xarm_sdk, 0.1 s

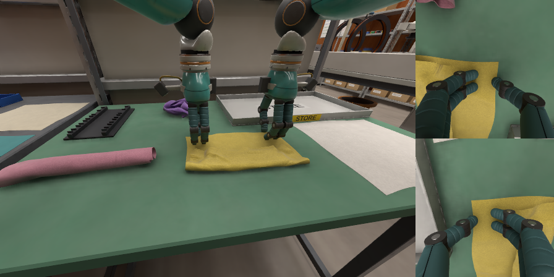R 512 -221 17, 0 0 -100, -100 -1 0, 20, tips 0 -20 145, 12 17 146, -12 18 146. L 518 -37 17, -1 0 -100, 100 0 -1, 20, tips 0 19 145, 12 -18 146, -12 -18 146. Base. Head -9 31. Camera 196 -13 202, 84 -13 -52, -15 -99 0
right.set_servo_cartesian([511.6, -221.2, 16.6, -180.0, 0.2, -89.7])
right.set_gripper_position(135)
right.move_thumb(0.0, -19.7, 145.3)
right.move_index(11.5, 17.4, 146.1)
right.move_middle(-11.5, 17.6, 146.3)
left.set_servo_cartesian([517.7, -37.2, 16.6, -179.5, 0.1, 90.1])
left.set_gripper_position(138)
left.move_thumb(0.0, 19.4, 145.1)
left.move_index(11.5, -18.2, 146.3)
left.move_middle(-11.5, -18.2, 146.3)
base.move(0.0, 0.0, 0.0)
head.move(-8.5, 31.4)

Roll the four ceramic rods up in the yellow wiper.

right.set_servo_cartesian([510.0, -221.5, 14.6, -180.0, 0.2, -89.7])
right.set_gripper_position(80)
right.move_thumb(0.0, -15.7, 145.3)
right.move_index(11.5, 13.4, 146.1)
right.move_middle(-11.5, 13.7, 146.3)
left.set_servo_cartesian([516.2, -37.0, 14.6, -179.6, 0.0, 90.0])
left.set_gripper_position(84)
left.move_thumb(0.0, 15.3, 145.2)
left.move_index(11.5, -14.3, 146.3)
left.move_middle(-11.5, -14.3, 146.4)
base.move(0.0, 0.1, 0.0)
